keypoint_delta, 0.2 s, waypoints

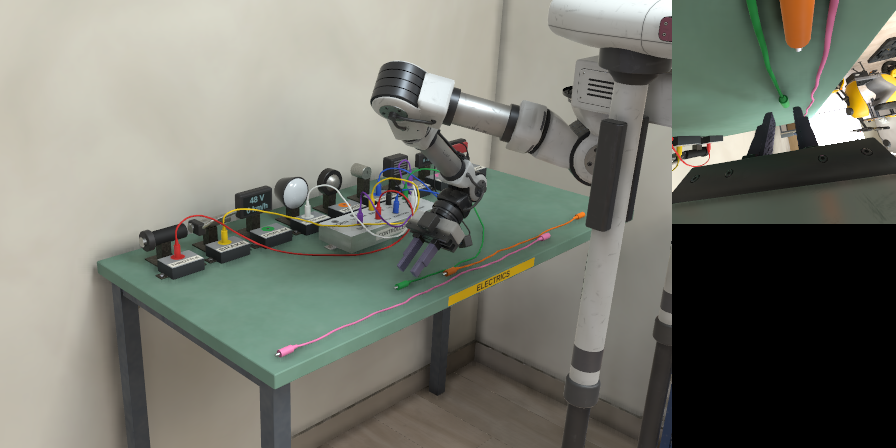R 159 693 1523, -57 63 -53, 68 0 -73, 26. Base. Camera 732, 0 37 93, 100 -1 0

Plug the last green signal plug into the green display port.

R492516489501500500501500500 B500500500
